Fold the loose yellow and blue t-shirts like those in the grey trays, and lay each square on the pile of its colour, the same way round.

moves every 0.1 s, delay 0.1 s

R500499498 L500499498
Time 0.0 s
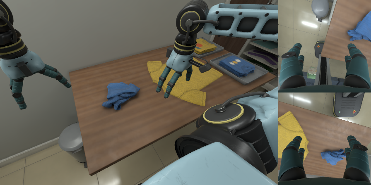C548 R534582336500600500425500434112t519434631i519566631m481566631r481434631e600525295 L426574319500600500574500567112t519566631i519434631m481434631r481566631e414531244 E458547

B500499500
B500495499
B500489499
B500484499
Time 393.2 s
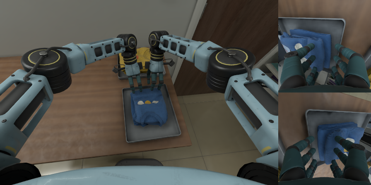C558 R521632346496592460517462409052t519466631i519534631m481534631r481466631e561560303 L498632342517592464487538592051t518534631i519466631m481466631r481534631e442561303 E500557

R501472492508502501500 L499473493507501501500
R501473488509502501500t500497500i500503500m500503500r500497500 L500474489508500502500t500503500i500497500m500497500r500503500
R503475480509501502500 L502476481510500502500
R504478471509501502500t500497500i500503500m500503500r500497500 L504478472510500502500t500503500i500497500m500497500r500503500
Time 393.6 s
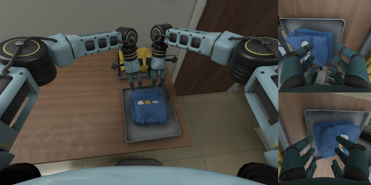C558 R521623343494595470516472405057t519463631i519536631m481536631r481464631e574552303 L498623339515595474487528595057t518537631i519464631m481464631r481536631e434553303 E500557

R506482464510500502500 L505481464510500501500e477474496
R507486460510500502500t500497500i500503500m500503500r500497500e540480485 L505486460509499501500t500503500i500497500m500497500r500503500e479478495
R507491461509500502500 L505491460509499501500r500503500e484481495
R506496463508501501500t500498500i500503500m500503500r500497500 L505496462508500501500t500503500i500497500m500497500r500503500
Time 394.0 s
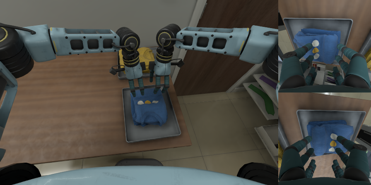C558 R523617331491598483516485403063t519460631i519539631m481539631r481461631e589544298 L500618327513598486486516598062t518540631i519461631m481461631r481539631e426545302 E500557

R505499464508501501500 L505499464508500501500
R505500464508500501500t500498500i500503500m500503500r500497500 L505500465508500501500t500502500i500497500m500497500r500503500
R505501465507500502500 L505501466507500502500
R505501468506500501500t500498500i500502500m500502500r500498500 L505501468507500501500t500502500i500498500m500498500
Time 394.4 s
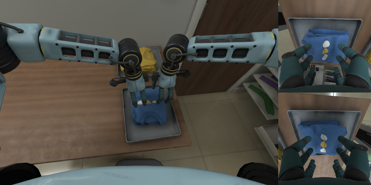C558 R525617319490599493515495401067t519458631i519542631m481541631r481459631e598542293 L502617315512599496485505599067t518542631i519459631m481458631r481542631e424540301 E500557

R504501474505500501500 L504501473505500501500
R502501481 L502501480504499501500r500501500
R501501488502500500500m500501500 L500501488i500499500
hold
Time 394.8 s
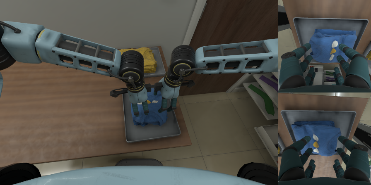C558 R526618312489599498515500401069t519457631i519542631m481542631r481458631e601541290 L503618308510599502485500599069t518543631i519458631m481458631r481543631e425538301 E500557

L500500498
hold
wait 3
R499500500
L500500500
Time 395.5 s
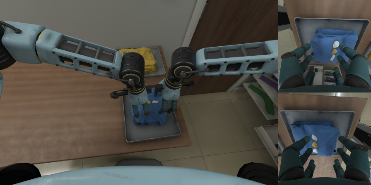C558 R526618311489599498515500401069t519457631i519542631m481543631r481458631e602541290 L503618308510599502484500599070t518543631i519457631m481457631r481543631e425538301 E500557

hold
hold
hold
R500504499i500499500m500499500r500501500 L499503499t500499500i500501500m500501500r500499500
